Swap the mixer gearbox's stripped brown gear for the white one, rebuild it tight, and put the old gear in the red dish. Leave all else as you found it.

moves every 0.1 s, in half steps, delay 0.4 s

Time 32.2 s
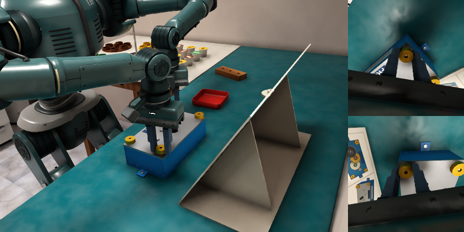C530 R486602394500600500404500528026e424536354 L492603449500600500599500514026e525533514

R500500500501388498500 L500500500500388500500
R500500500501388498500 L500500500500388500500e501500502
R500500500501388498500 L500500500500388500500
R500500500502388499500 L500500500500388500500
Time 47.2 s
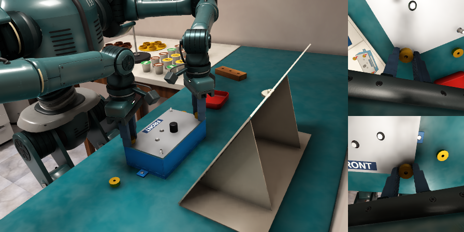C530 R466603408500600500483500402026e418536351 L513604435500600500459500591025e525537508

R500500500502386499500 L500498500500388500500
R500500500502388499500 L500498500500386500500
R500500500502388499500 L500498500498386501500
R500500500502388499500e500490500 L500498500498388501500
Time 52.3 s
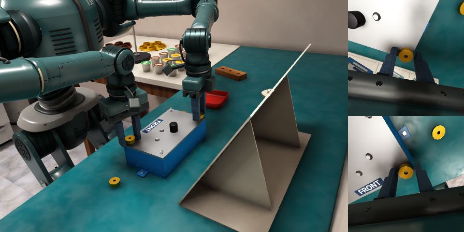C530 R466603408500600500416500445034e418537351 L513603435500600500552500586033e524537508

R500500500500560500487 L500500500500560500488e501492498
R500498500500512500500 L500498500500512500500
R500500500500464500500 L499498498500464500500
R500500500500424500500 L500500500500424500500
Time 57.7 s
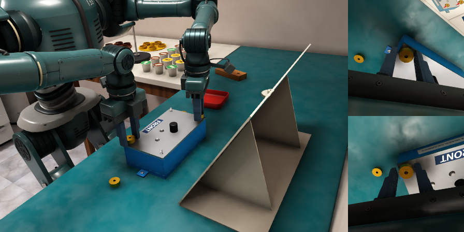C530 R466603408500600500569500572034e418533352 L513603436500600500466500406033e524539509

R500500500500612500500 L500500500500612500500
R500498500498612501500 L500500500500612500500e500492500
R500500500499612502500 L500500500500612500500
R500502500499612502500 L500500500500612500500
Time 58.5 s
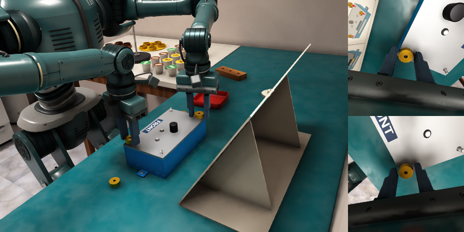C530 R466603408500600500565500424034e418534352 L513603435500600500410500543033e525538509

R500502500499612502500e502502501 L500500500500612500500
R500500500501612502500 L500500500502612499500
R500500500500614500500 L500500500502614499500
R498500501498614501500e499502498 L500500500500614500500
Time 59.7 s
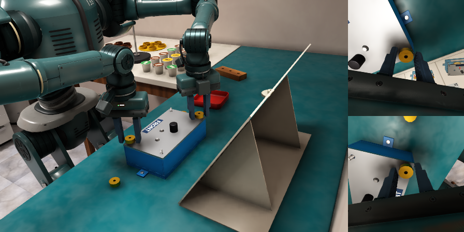C530 R466603408500600500403500525034e417538351 L513603435500600500599500516033e525537509

R500500500500400500500 L500500500500400500500
R500500500500390500500 L500500500500390500500
R500500500501388498500 L500500500500388500500e501496502
R500500500501388498500 L500500500500388500500
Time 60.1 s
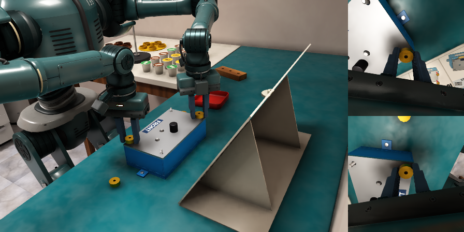C530 R466603408500600500400500507026e418537351 L513603435500600500594500533026e525537508

R500500500501388498500e498492501 L500500500500386500500
R500498500502388499500 L500500500500386500500
R500498500502386499500 L500500500500388500500
R500498500501386498500 L500500500500388500500
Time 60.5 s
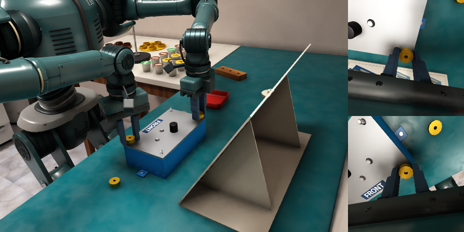C530 R466603408500600500420500440026e418537351 L513603435500600500549500587025e525537508

R500498500501388498500e500492500 L500500500500388500500e502494499
R500498500502388499500 L500500500500388500500
R500498500502388499500 L500500500500388500500
R500498500502388499500 L500500500500386500500
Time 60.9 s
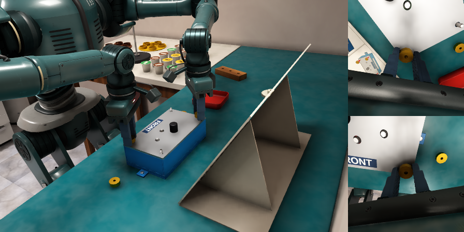C530 R466603408500600500491500400026e418536351 L513603435500600500469500595025e524538508

R500498500502388499500e500490500 L500500500500386500500
R500498500502388499500 L500500500500388500500
R500498500502388499500 L500500500500388500500
R500498500502386499500 L500500500500388500500
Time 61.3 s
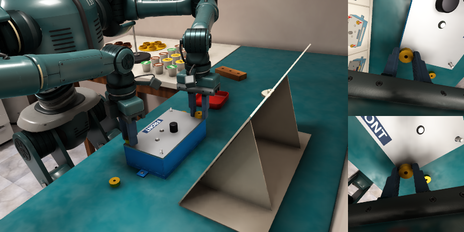C530 R466603408500600500567500426026e418535351 L513603435500600500409500541025e524538508

R500498500501386498500 L500500500500388500500
R500498500501388498500e501490502 L500500500500388500500
R500498500501388498500 L500500500500386500500e501500502
R500498500500388500500 L500500500500386500500
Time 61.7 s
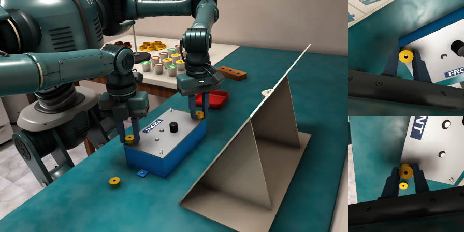C530 R466602408500600500600500500026e418534352 L513603435500600500408500460025e524538508

R500498500502388499500 L500500500500388500500
R500498500501388498500 L500500500500388500500
R500498500501386498500 L500500500500388500500
R500498500502386499500e500494500 L500500500500388500500e501500502
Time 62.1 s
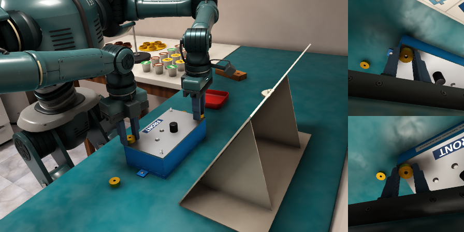C530 R466602408500600500567500574026e418533352 L513603435500600500468500405025e525539509

R500498500500392500500 L500500500500390500500
R500498500502412499500 L500500500500410500500
R500498500502434499500 L500500500500436500500
R500498500500464500500 L500500500500464500500
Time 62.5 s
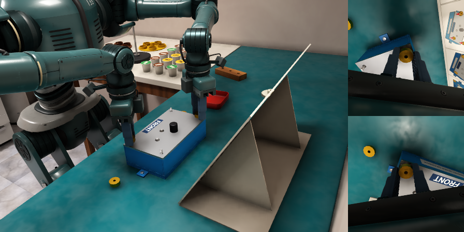C530 R466602408500600500490500600026e418533352 L513603435500600500549500413025e525540509

R500498500500488500500
hold
hold
hold
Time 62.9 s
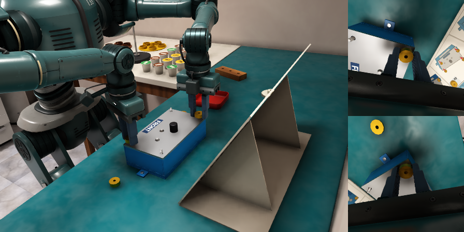C530 R466602408500600500437500577026e418532352 L513603435500600500589500454025e524540509

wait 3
R500496500500524500510 L500500500500524500510
R500496500500550500508 L500500500500550500508
R498500501500578500500e498496499 L500500500500578500500
R498502501499600502500 L500500500500600500500
R500500500499610502500 L500500500500610500500e500492500
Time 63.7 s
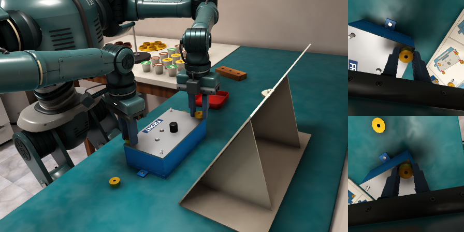C530 R466602408500600500436500577026e418532352 L513603435500600500589500455025e524540509

R500500500500612500500 L500500500500612500500
R500500500500612500500 L500500500499614498500
R500502500501612502500 L500500500499614498500
R500500500499612502500 L500500500500612500500
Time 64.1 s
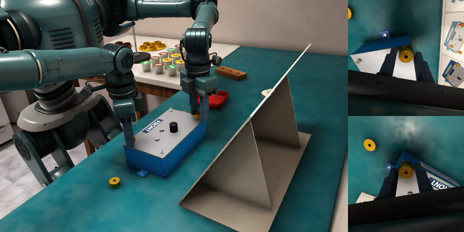C530 R466602408500600500494500600034e418532352 L513603435500600500546500411033e524540509

R500500500498612501500e500498500 L500500500500612500500
R500500500498612501500 L500500500500612500500e500496500
R500500500501614502500 L500498500500612500500
R500500500500614500500 L500498500500612500500
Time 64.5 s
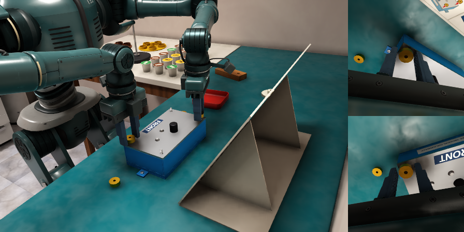C530 R466602408500600500576500564034e418533352 L513603435500600500456500410033e524539509

R499502498498612501500 L500502500500612500500
R500500500499612502500 L500500500500612500500
R500500500501612502500e498500499 L500500500500612500500
R500500500500612500500 L500500500500614500500e501490498
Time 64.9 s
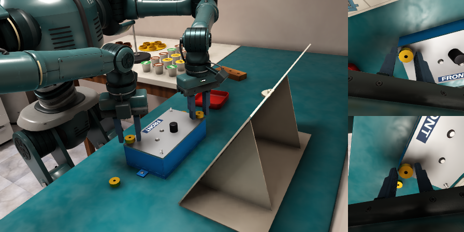C530 R466602408500600500599500486034e418533352 L513603435500600500404500472033e524538509

R500498500498612501500 L500500500500614500500
R500498500498612501500 L500498500500612500500
R501500502500612500500 L500500500500612500500
R500500500501612502500e500498500 L500502500500612500500
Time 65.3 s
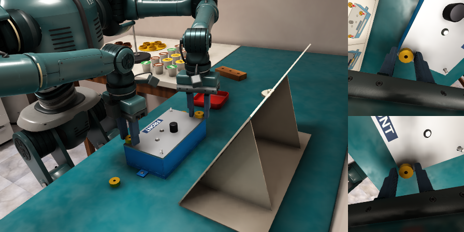C530 R466602408500600500565500424034e418534351 L513603435500600500410500543033e525539509

R500500500499612502500 L500500500500612500500
R500502500498612501500 L500500500500612500500
R500502500498614501500 L500502500500612500500
R500498500501614502500 L500500500500612500500
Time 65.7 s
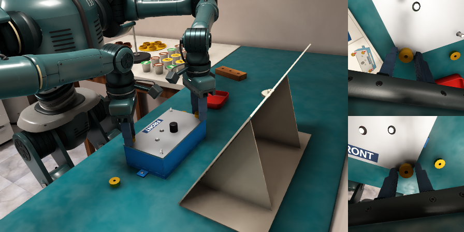C530 R466602408501600500488501401034e418535351 L513603435500600500472500596033e525537509

R500500500501612502500e499502498 L500498500500612500500
R500500500498612501500 L500498500500612500500
R500500500498608501500 L500500500500610500500
R500500500500588500500 L500500500500590500500
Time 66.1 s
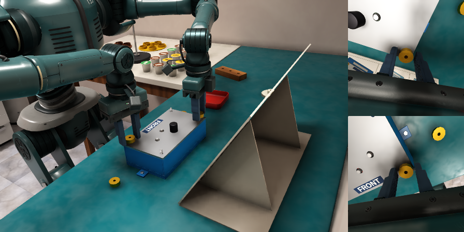C530 R466602408500600500418500443034e418536351 L513603435500600500552500586033e525537508

R500500500501562502485 L500500500500560500485
R500500500500512500500e502496499 L500500500500512500500
R500500500500464500500 L500500500500464500500e502496499
R500500500500424500500 L500500500500424500500
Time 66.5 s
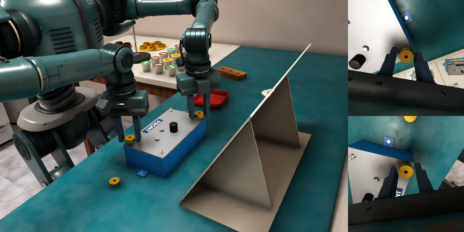C530 R466602408500600500402500519034e418537351 L513603435500600500598500522033e524537508

R500500500500400500500 L500500500500400500500
R500500500502390499500e500490500 L500500500500390500500
R500500500502388499504 L500500500500388500504
R500500500501388498500 L500500500500388500500
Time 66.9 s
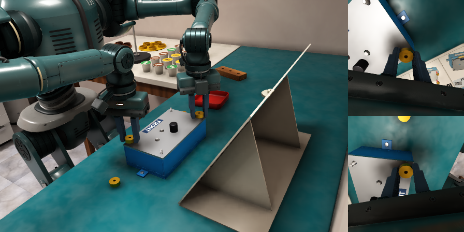C530 R466602408500600500401500517026e418537351 L513603435500600500597500524025e525537508

R500500500501388498500 L500500500500386500500
R500500500501386498500 L500500500500386500500
R500500500501386498500 L500500500500388500500e501496498
R500500500502388499500e500490500 L500500500500388500500
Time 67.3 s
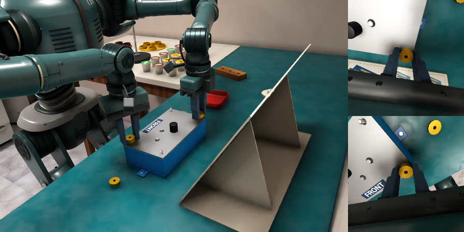C530 R466602408500600500420500440025e418535351 L513603435500600500550500587025e525537508

R500500500502388499500 L500500500500388500500
R500500500502388499500 L500500500500388500500
R500500500502388499500 L500500500500388500500
R500500500502388499500 L500500500500386500500
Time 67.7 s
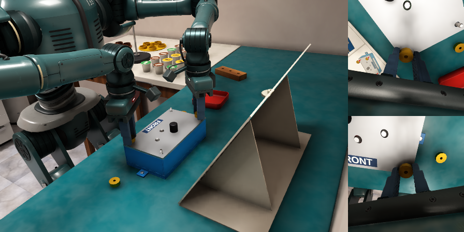C530 R466602408500600499491499400026e418535351 L513603435500600500469500595025e525537508

R500500500502388499500e498494499 L500500500500386500500
R500500500502386499500 L500500500500388500500
R500498500502386499500 L500500500500388500500
R500498500502388499500 L500500500500388500500
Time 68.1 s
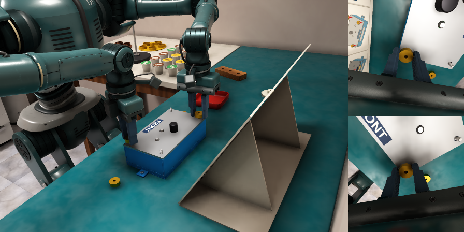C530 R466602408500600499567499426026e418534352 L513603435500600500409500541025e524537508

R500498500502388499500e500494500 L500500500500388500500e502496499
R500498500502388499500 L500500500500388500500
R500498500502388499500 L500500500500386500500
R500498500502388499500 L500500500500386500500
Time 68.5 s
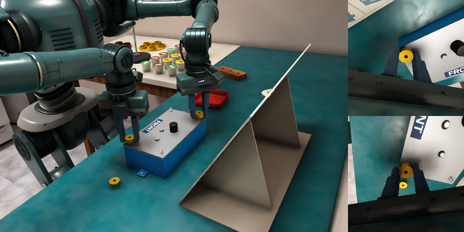C530 R466602408500600500600500500026e418534352 L513603435500600500408500460025e524538509

R498498501501386498500e501494502 L500500500500388500500
R498498501501386498500 L500498500500388500500
R498498501502388499500 L500498500500388500500
R498498501502388499500 L500498500500388500500
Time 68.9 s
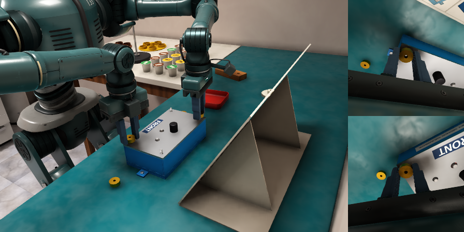C530 R466602408500600500567500574026e418533352 L513603435500600500468500405025e524538509

R500498500502392499500e498494499 L500498500500392500500
R500498500500410500500 L500498500500410500500e501496502
R500498500499434498500 L500496500500434500500
R500498500499466498500 L500498500500464500500
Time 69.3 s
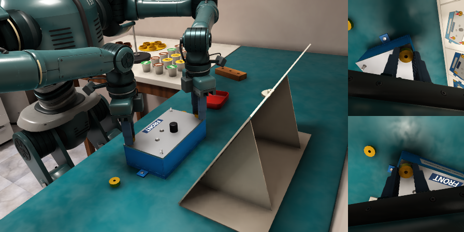C530 R466602408500600500490500600026e418532352 L513603435500600500548500413025e525539509

R500500500500488500500
hold
hold
R500484500500524500500 L500492500500544500500
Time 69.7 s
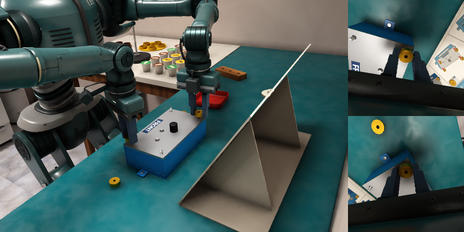C530 R466601408500600500436500577026e418531352 L513602435500600500589500455025e525539509

R498468499500548500500 L500486500500588500500
R487462489500558500500 L498478501500606500500
R471464477499558502500 L499474502500608500500
R452476464501556502500 L500474506499608498500
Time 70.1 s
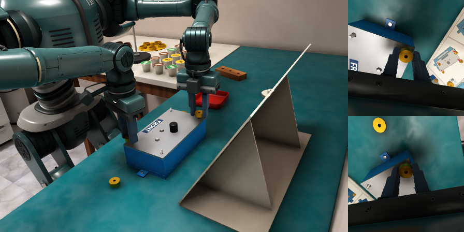C530 R466601408500600500436500577026e418531352 L513602435500600500588500453025e525539509

R441490454500556500500 L500476515499606498500
R441506454500558500500 L497480526500606500500e501482527
R451518460499558502500e436506487 L497486534500606500500
R465540471499556502500 L498492542502608499500
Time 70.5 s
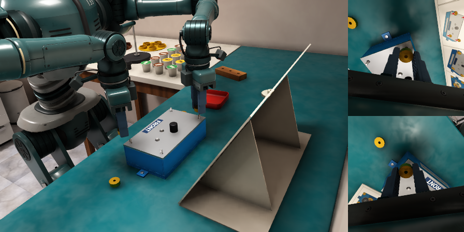C530 R462593404500600500473500596026e414528350 L513597436500600500530500405025e525537509

R476564482498556501500 L499496546502608499500
R485578490500556500500 L497500549501608502500
R493578496500552500500 L497500549501606502500
R498568499500534500500 L497500547500606500500
